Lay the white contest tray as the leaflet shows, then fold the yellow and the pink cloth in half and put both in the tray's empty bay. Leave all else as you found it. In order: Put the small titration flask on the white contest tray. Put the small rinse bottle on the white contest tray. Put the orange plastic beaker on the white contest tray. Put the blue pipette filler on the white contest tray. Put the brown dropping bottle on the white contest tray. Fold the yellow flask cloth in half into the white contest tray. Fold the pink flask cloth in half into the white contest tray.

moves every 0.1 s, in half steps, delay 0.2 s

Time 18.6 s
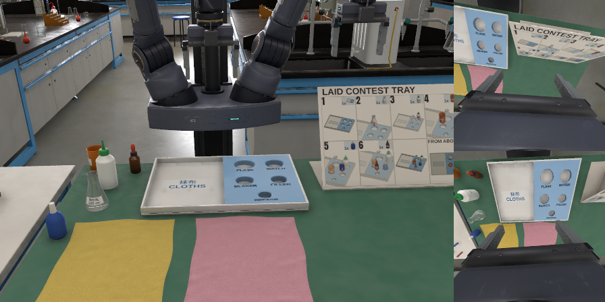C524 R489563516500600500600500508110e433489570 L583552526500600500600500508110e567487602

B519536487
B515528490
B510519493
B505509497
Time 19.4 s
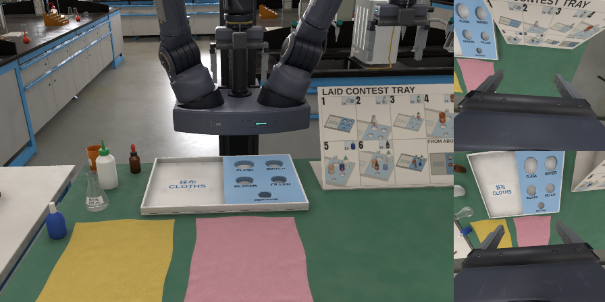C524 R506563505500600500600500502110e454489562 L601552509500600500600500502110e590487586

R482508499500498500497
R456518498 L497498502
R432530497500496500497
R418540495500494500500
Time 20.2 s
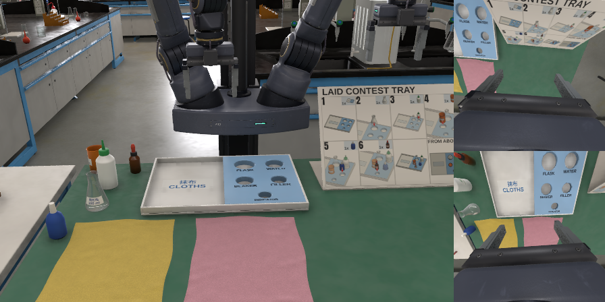C524 R486573503500600500600500508104e446489564 L601552509500600500600500502110e590487586

R405546495498492501497
R404546493498492501500 L500498503
R406546492500492500497
R407546493500494500500
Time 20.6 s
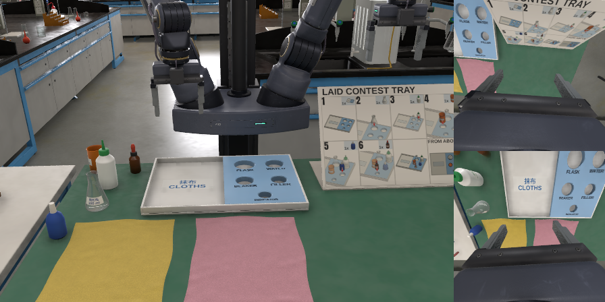C524 R466583501500600500599500513098e439490566 L601552509500600500600500502110e590487586

R408544495500494500497
R410544494500492500500
R406546492498492501497
R406544492498494501500
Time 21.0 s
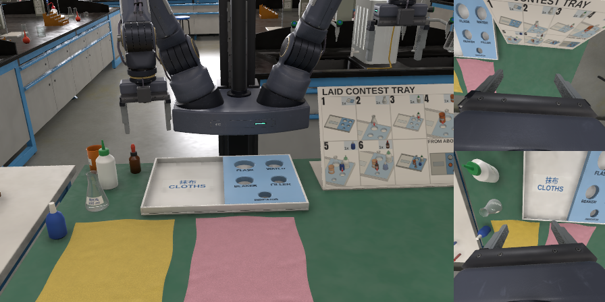C524 R448592499500600500598500518092e433492564 L601552509500600500600500502110e590487586

R408544495500494500497
R407544493500494500500
R414542493498494501497
R421538495498494501500
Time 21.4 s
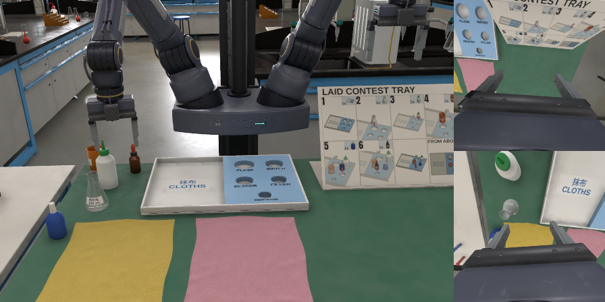C524 R425604497501600501597499524086e426497560 L601552509500600500600500502110e590487586

R436530496500494500497
R458520497
R479510499498498501497
hold
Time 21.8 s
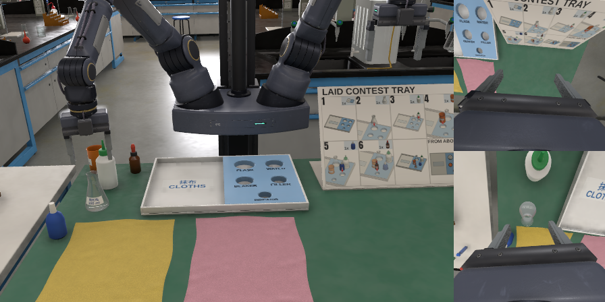C524 R409612495501600500596499528080e420504556 L601552509500600500600500502110e590487586

R500496503498500501497
hold
R501498502500500500497
hold
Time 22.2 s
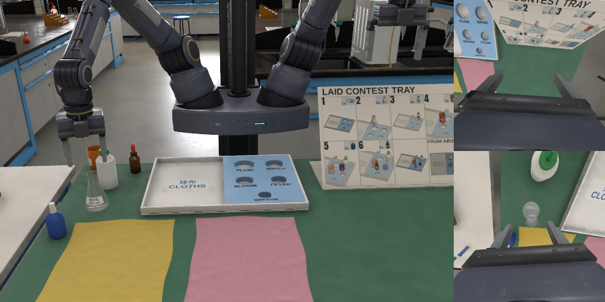C524 R407613495500600499596500529074e419505556 L601552509500600500600500502110e590487586

R501500502500500500497
hold
R500498503500500500497
hold
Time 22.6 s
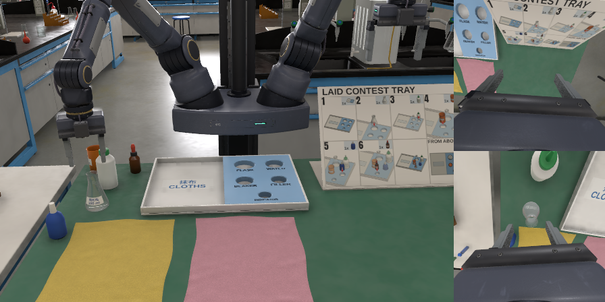C524 R408613495500600500596500529068e419505555 L601552509500600500600500502110e590487586

R501498502500500500497
hold
R501500502500500500497
R504516502
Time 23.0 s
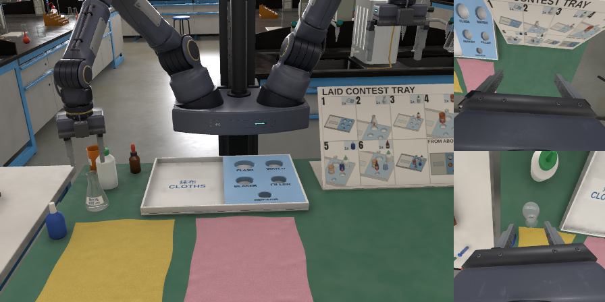C524 R408613495500600500596500529062e419505555 L601552509500600500600500502110e590487586

R508534504500502500497
R508546504
R504550502500500500497
R500546503
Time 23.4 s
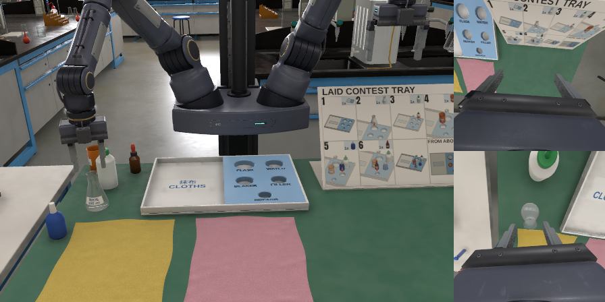C524 R409618495500600500596500528056e418506554 L601552509500600500600500502110e590487586

R500538503500500500497
R501522502
R501508502500500500497
hold
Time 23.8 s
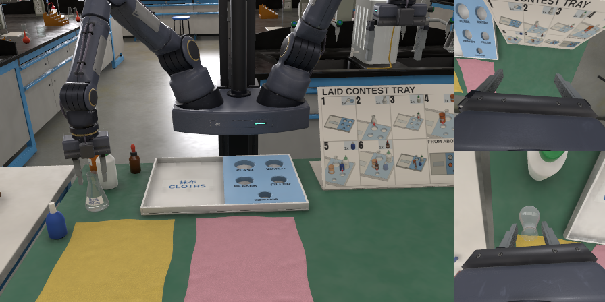C524 R409627495500600501596500528050e417511549 L601552509500600500600500502110e590487586

R500498503498500501497
hold
R501498502500500500500
hold
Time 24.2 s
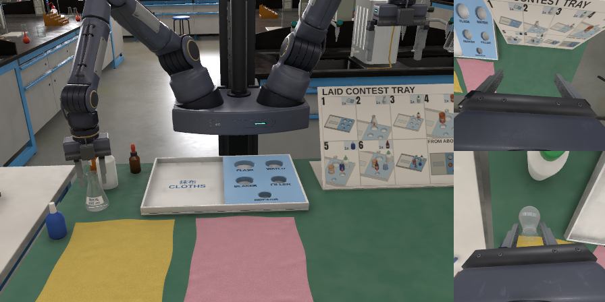C524 R409628496500600500596500528044e417512548 L601552509500600500600500502110e590487586

R501498502500500500497
R500498503500500500497
R500498503500500500497
hold
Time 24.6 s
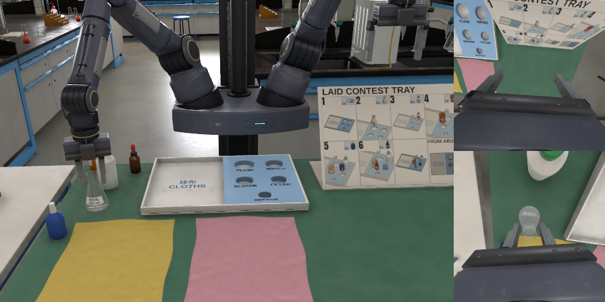C524 R409628495500600500596500528041e417512548 L601552509500600500600500502110e590487586

R500498500500500500497
hold
R501498502500500500497
hold
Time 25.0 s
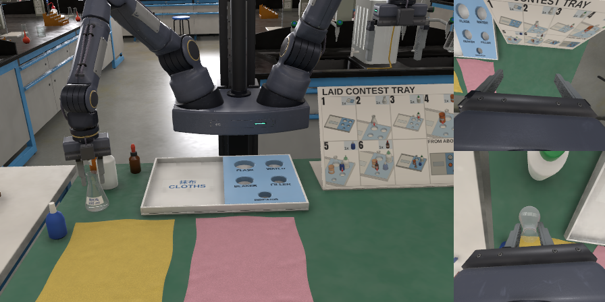C524 R409628495500600500596500528035e417512548 L601552509500600500600500502110e590487586

R500498503500500500497
hold
R501498502500500500497
hold
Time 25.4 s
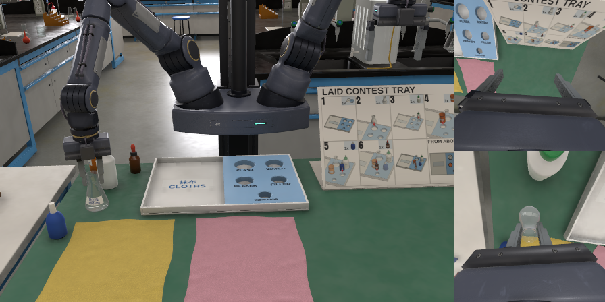C524 R409628495500600501596500528031e417512548 L601552509500600500600500502110e590487586

R501496502498500501497
R500478503498500501497
R502456503500500500497
R527442515500494500497
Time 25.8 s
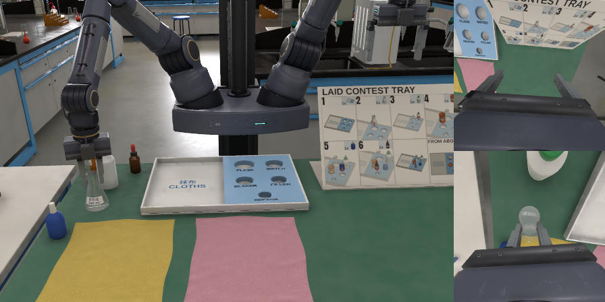C524 R409627495500600500596500528031e418512548 L601552509500600500600500502110e590487586

R555438529500488500497
R580452539500482500497
R594476547500480500497
R601490549500478500497
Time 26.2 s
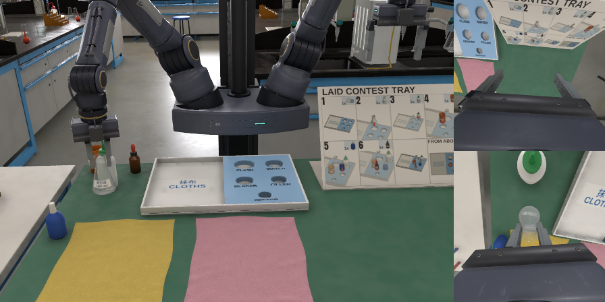C524 R417615499499600500594501534031e421504555 L601552509500600500600500502110e590487586

R598496549502478499497
R598498549502478499497
R598498549499478498497
R602496550499478498497
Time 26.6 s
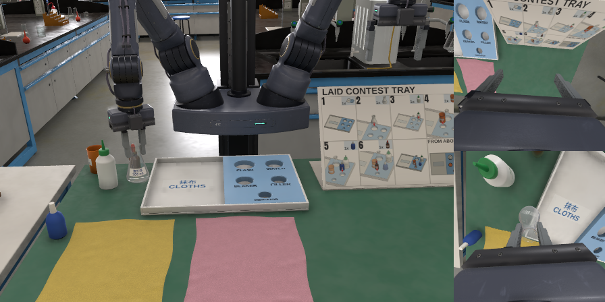C524 R438613510499600500587500549031e428496560 L601552509500600500600500502110e590487586

R599496550502478499497
R599498550502478499497e529492495
R601498549500478500497e531494491
R598496549500478500497e540494490
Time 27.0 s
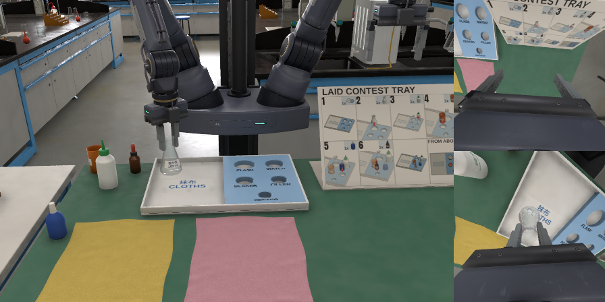C524 R460613520500600500578500563031e434493562 L601552509500600500600500502110e590487586

R598496549502478499497
R599498550502478499497
R599498550499478498497
R596498550499478498497
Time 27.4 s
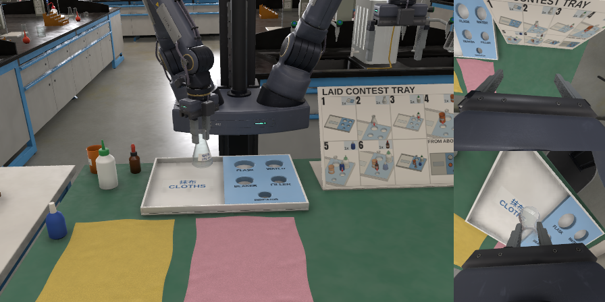C524 R479613529500600500568500573031e443491560 L601552509500600500600500502110e590487586

R595500548502478499500
R582504541502482499497
R563508533499486498497
R541516521499490498500
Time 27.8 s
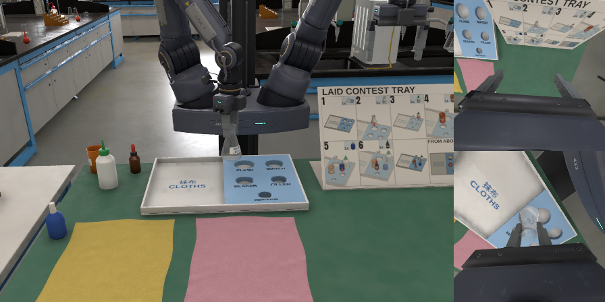C524 R503613541500600500553500585031e457491557 L601552509500600500600500502110e590487586

R525524513
R508518507
R500506503
R497498502500498500500
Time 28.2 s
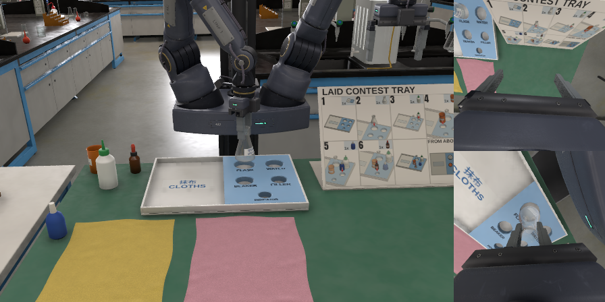C524 R511617545500600500548500588031e467493554 L601552509500600500600500502110e590487586

R498498501500498500497
R498498501500500500497
R498498501500500500497
R498498501500500500497
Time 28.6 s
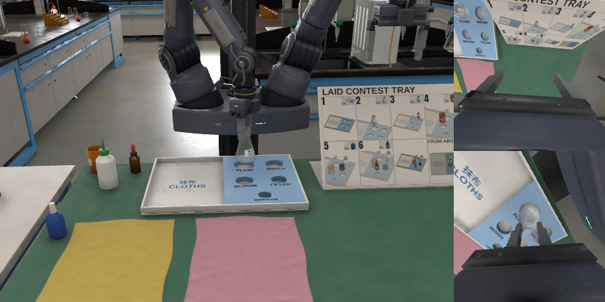C524 R511617545500600500547500588031e468494554 L601552509500600500600500502110e590487586

R497504502500500500497
R495512506500500500497
R493518508
R496518505499500498497
R498518504499500498497
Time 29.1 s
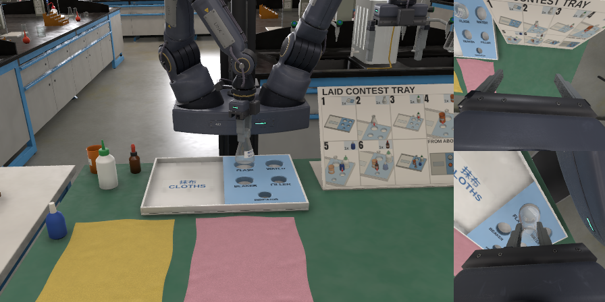C524 R511619546500600500547500588031e468494553 L601552509500600500600500502110e590487586

R497518502500500500497
R498518501500500500497
R500516500500500500497
R498514501500500500497
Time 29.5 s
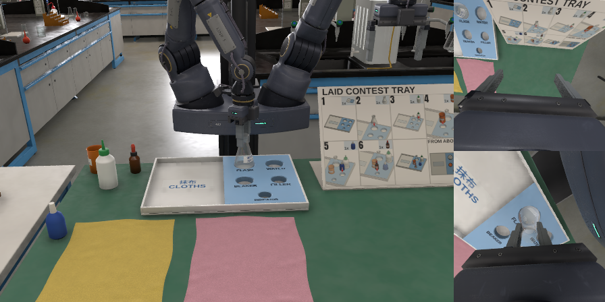C524 R510623546500600500547500588031e472496552 L601552509500600500600500502110e590487586

R498506501500500500497
R500500503500500500497
hold
hold
hold
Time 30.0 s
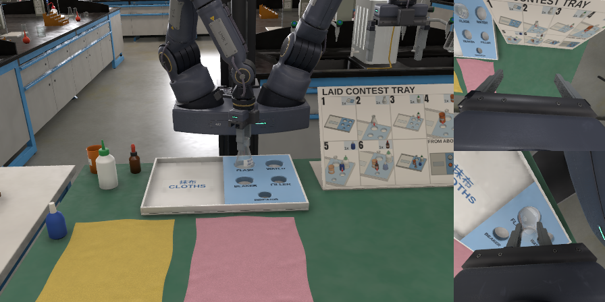C524 R510626546500600500548500588031e474498550 L601552509500600500600500502110e590487586

R497498502
hold
R497498502499500498497
R497498502499500498497
R497498502500500500497
R498500501500500500497
R498500501
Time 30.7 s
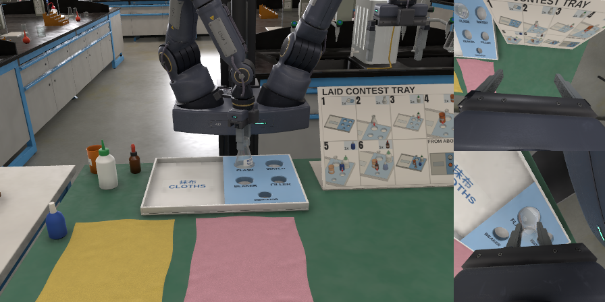C524 R510626546501600500547500588031e474497551 L601552509500600500600500502110e590487586

hold
hold
hold
R500498503500500500519
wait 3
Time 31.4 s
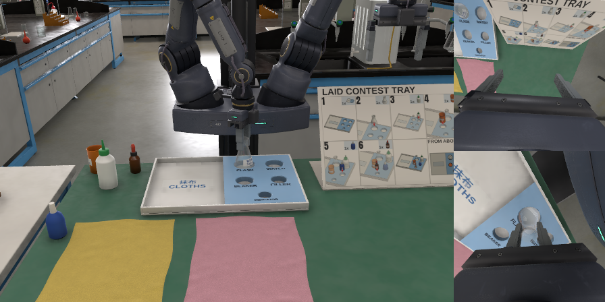C524 R510626546500600500548500588031e474497551 L601552509500600500600500502110e590487586

hold
hold
R497490502
R497468502
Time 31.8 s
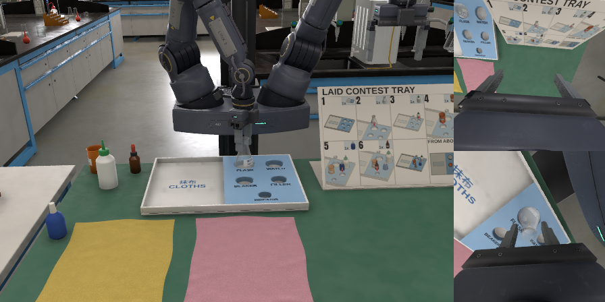C524 R510626546500600500547500588050e474497551 L601552509500600500600500502110e590487586

R487446500500502500528
R466430496500508500500
R443432491500514500500
R416450486500518500500
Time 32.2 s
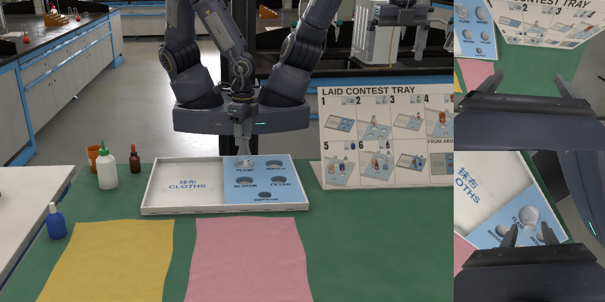C524 R509619546500600500548500588050e468494554 L602552509500600500600500502110e590487586

R399470484500522500500
R391482483500524500500
R393490482501524502500
R391492480500524503500
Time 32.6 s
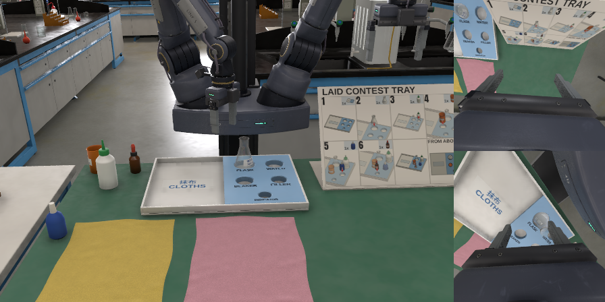C524 R493608543501600500559500581078e449488565 L601552509500600500600500502110e590487586

R391492480498524501500
R390490481500524500500
R391490483501524502500
R394490483500524503500
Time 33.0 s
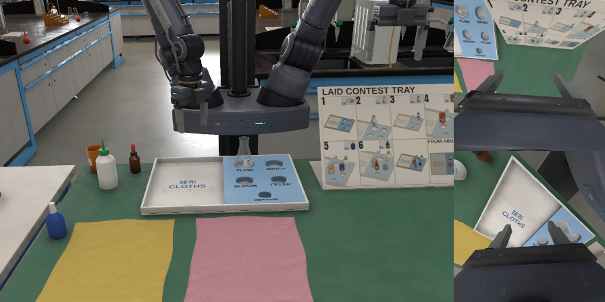C524 R473606539500600500571500571078e436487575 L601552509500600500600500502110e590487586

R394490480498524501500
R391490480498524501500
R391492480501522502500
R394490480501522502500
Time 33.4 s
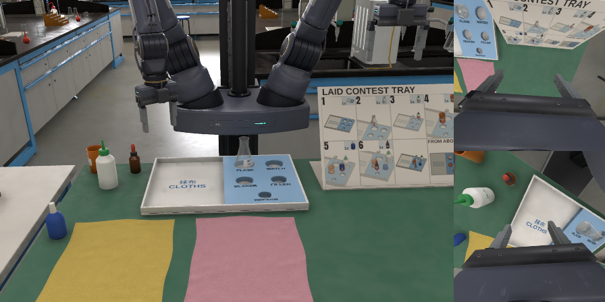C524 R446604534501600500584500555078e430486583 L601552509500600500600500502110e590487586

R395490482498524501500
R399492484498524501500
R413492486500518500500
R436494489501514502500
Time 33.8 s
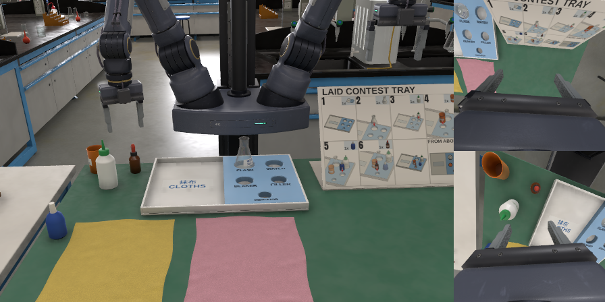C524 R423602529500600500592500539078e427487584 L601552509500600500600500502110e590487586

R460496493500510503500
R483498498
R497498502
hold
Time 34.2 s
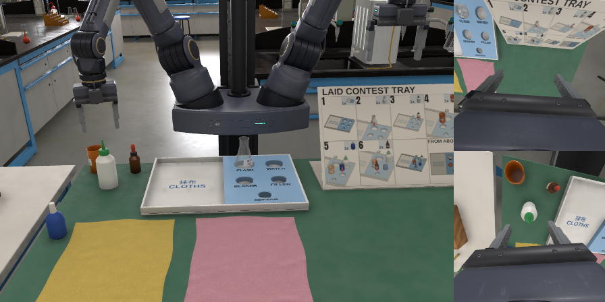C524 R408601526500600500596500528078e425489581 L601552509500600500600500502110e590487586

hold
hold
hold
R503498500
hold
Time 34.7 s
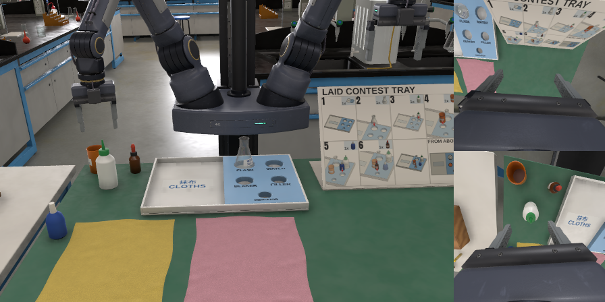C524 R408601526499600500596501528078e425489581 L601552509500600500600500502110e590487586

hold
hold
R504520499499500498497
R506540495499500498497
R505550496
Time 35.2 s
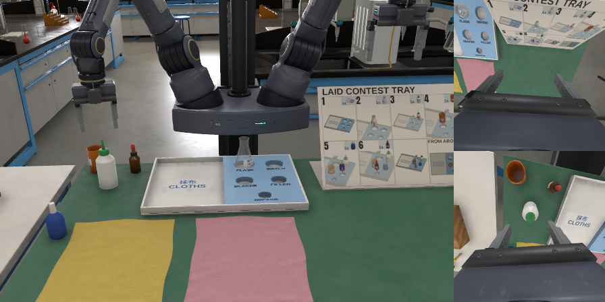C524 R408601526499600500596501528078e425489581 L601552509500600500600500502110e590487586

R503552498500500500497
R503552500500500500497
R501550502
R500550503500500500497
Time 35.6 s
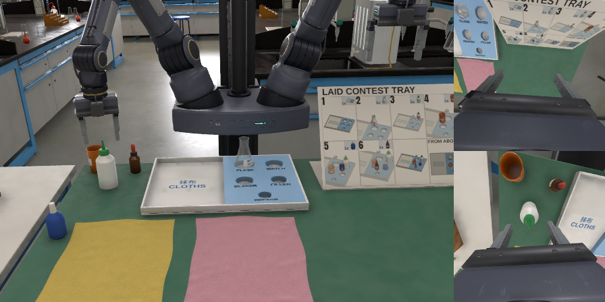C524 R409611525500600500596500528074e423492574 L601552509500600500600500502110e590487586

R500550503
R500546503
R500538503
R500520500
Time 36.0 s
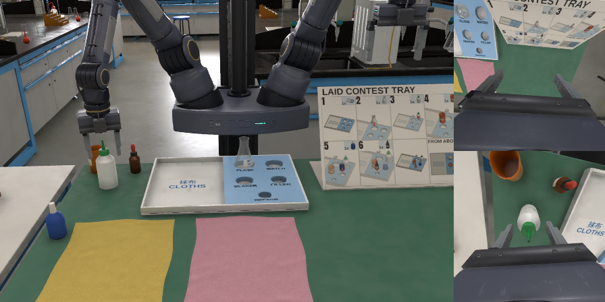C524 R410623525500600500596499528069e420498565 L601552509500600500600500502110e590487586

R500504500
R501498502500500500497
hold
hold
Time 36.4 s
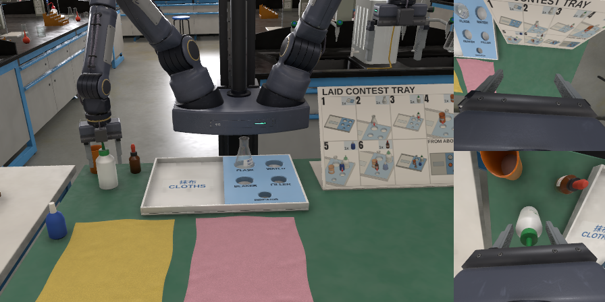C524 R409628525500600500596500528069e419501561 L601552509500600500600500502110e590487586

hold
hold
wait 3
R500498503500500500497
R500498503500500500497
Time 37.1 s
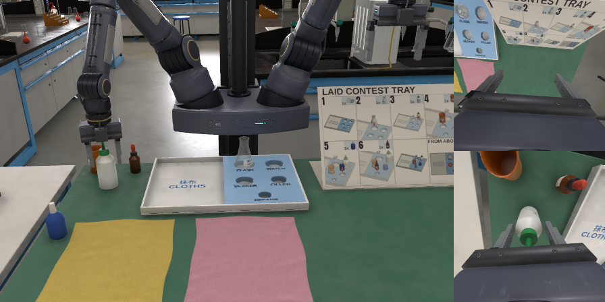C524 R410628525500600500596500528066e419501561 L601552509500600500600500502110e590487586

R501500502498500501497
hold
R501498502500500500497
hold
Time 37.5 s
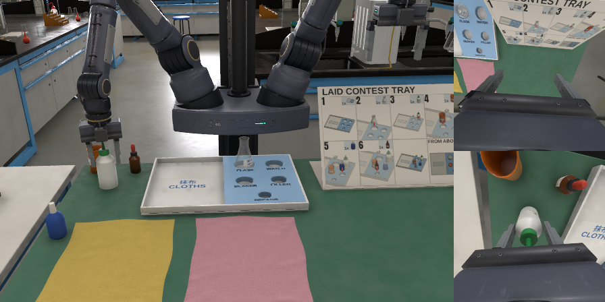C524 R409628525500600500596500528060e419500561 L601552509500600500600500502110e590487586

R498498501499500498497
hold
R500500503500500500497
hold
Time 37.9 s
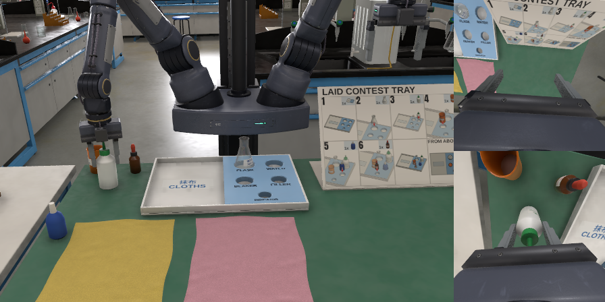C524 R409628525500600500596500528054e419500561 L601552509500600500600500502110e590487586

R501500502500500500497
R501500502500498500497
R501488502500498500497
R502466503500500500497
R515444503500500500497
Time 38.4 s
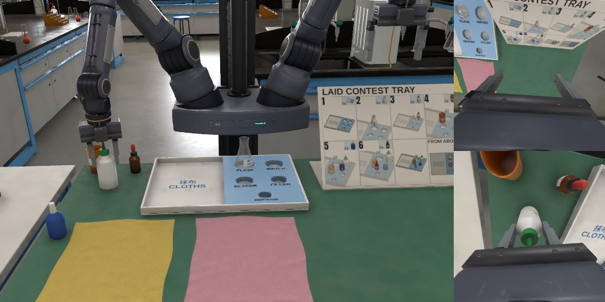C524 R409628525500600500596500528053e419501561 L601552509500600500600500502110e590487586

R539428508500496500497
R565430513500494500497
R586446517500492500497
R597464519500490500497
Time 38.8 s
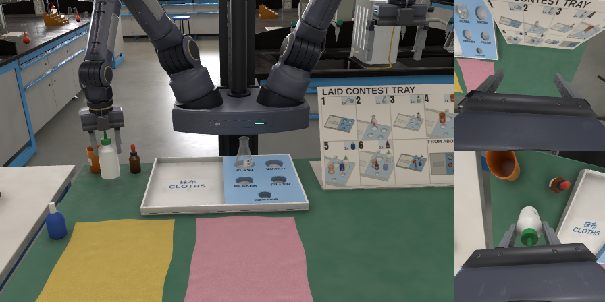C524 R413618526501600500595499530053e423494569 L601552509500600500600500502110e590487586

R605470518500490500497
R606474520500490500497
R603474519500488500497
R603474519499488498497
